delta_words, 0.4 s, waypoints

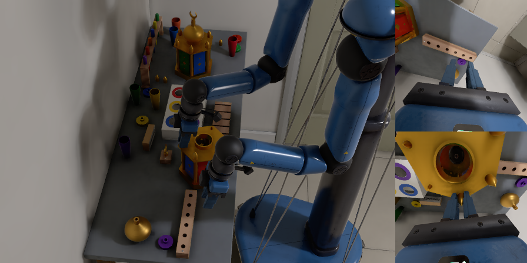R -50 1235 1102, -17 98 -3, 16 0 -99, 16. L 27 1217 855, -24 97 -4, 10 -2 -99, 27. Base. Camera 1404, 0 73 68, 100 0 0

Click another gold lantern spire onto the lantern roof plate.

R right 1 down 13 away 1 tipaway 0 close 16 L away 1 B500500500
